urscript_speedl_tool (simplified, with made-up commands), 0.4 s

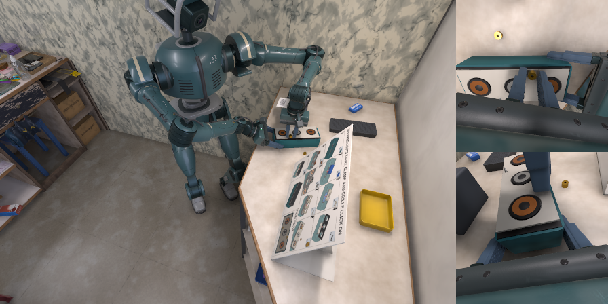R 188 813 802, 89 46 0, 0 0 -100, 80. L 231 757 774, -1 100 0, -97 -1 24, 19. Base. Camera 830, -4 74 67, 100 6 0

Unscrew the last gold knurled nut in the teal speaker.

right: speedl(in_tool([0.000, 0.000, 0.000, 0.00, 0.00, 0.00]), a=5)
right: rq_move(93)
left: speedl(in_tool([0.000, 0.000, 0.000, 0.01, 0.01, -1.36]), a=5)
left: rq_move(237)
set_base([0.000, 0.000, 0.000])
